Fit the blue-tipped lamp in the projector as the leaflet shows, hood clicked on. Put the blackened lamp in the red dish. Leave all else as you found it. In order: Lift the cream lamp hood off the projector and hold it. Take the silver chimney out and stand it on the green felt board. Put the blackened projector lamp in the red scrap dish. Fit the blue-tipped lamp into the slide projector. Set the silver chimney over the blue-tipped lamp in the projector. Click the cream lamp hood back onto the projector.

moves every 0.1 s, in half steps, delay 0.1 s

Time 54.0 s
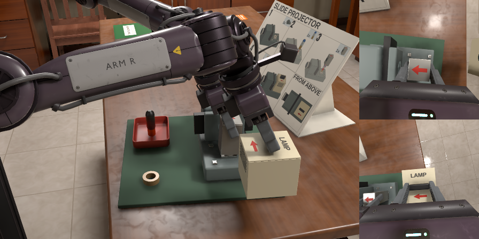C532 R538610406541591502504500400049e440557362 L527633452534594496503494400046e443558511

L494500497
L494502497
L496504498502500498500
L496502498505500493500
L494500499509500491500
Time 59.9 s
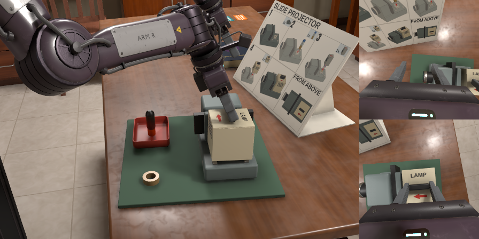C532 R526622452537593497504496400049e454555383 L534606509545589502504500400063e428556535

R495500491
R493502493
R495504495
R493504495504500496500
R491506493507500493500
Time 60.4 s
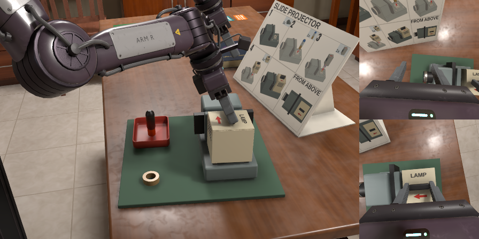C532 R526623451537593499504497400049e453555381 L534606509545589502504500400063e428556534

hold
hold
hold
hold
R498504498
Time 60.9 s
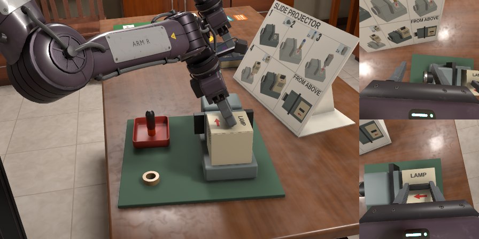C532 R525624450540592501504500400049e453555378 L534606509545589502504500400063e428556534

R500510498
R500516496
R498522496
R498528496
R500532496500500500500
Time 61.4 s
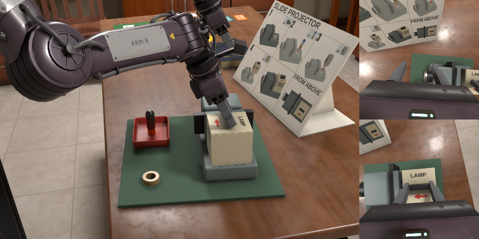C532 R525624450541591501504500400049e453555378 L534606509545589502504500400063e428556534

hold
hold
R498520498
R498512498
R498502498
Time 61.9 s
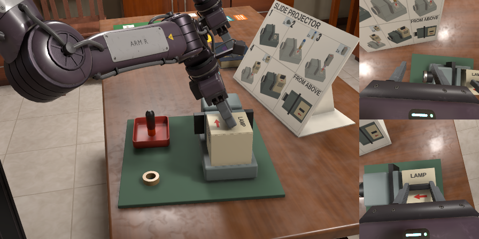C532 R525624450542591502504500400049e454555378 L534606509545589502504500400063e428556534

R498494498
hold
hold
L496496498
R500492500
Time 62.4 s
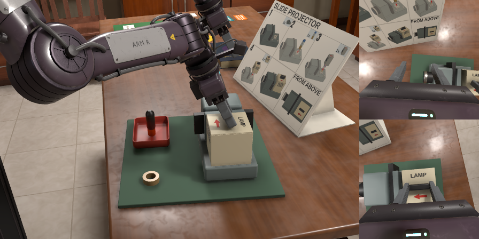C532 R525624450541591502504500400049e453555377 L534606509545589502504500400063e428556534

hold
R500496498
R500498498500500500528
R500500498
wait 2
R498500498
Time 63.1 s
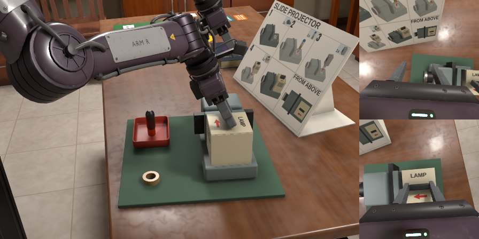C532 R525624450541591502504500400055e453555377 L534606509545589502504500400063e428556534

hold
hold
hold
hold
hold
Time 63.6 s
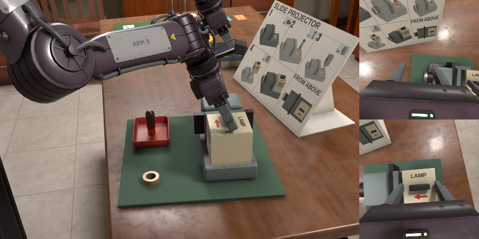C532 R525624450541591501504500400077e453555377 L534606509545589502504500400063e428556534

R498500496
hold
hold
hold
R498478496
R498454496
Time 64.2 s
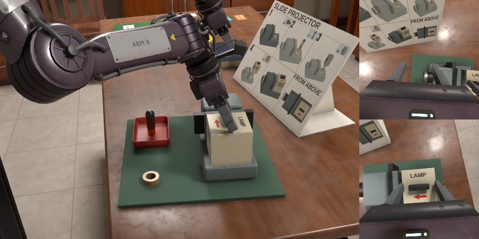C532 R525625450541591501504500400077e453555377 L534606509545589502504500400063e428556534

R497434490
R491424479
R484432452
R477450426500500498500
R474472412500500496500
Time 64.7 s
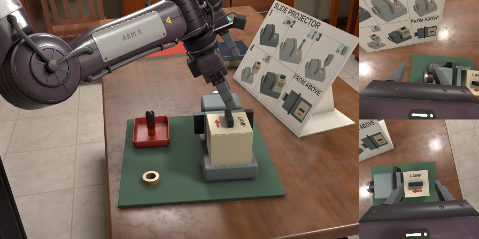C532 R523607443541591502504500400077e444559372 L534606509545589502504500400063e428556534

R473486407500500496500e441506442
R471492405
R471494407500500498500
R474494414500500496500
R477494426
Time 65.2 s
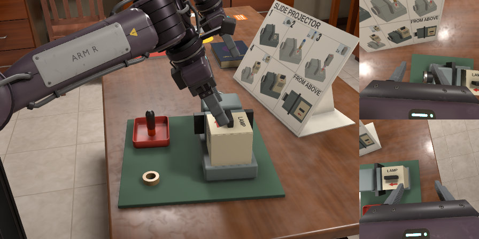C532 R516603420543590502504500400077e430559359 L534606509545589502504500400063e428556534

R481496444500500498500
R488496463
R492498481
hold
hold
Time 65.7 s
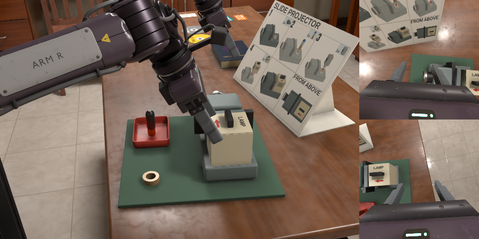C532 R512602406545589502505500400077e422556350 L534606509545589502504500400063e428556534

hold
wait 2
R498498500
R498498502
hold
hold
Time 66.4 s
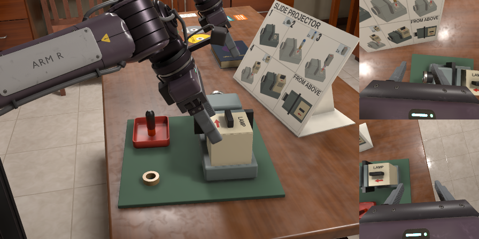C532 R512602407545589502504500400077e422556350 L534606509545589502504500400063e428556534

hold
hold
hold
hold
hold
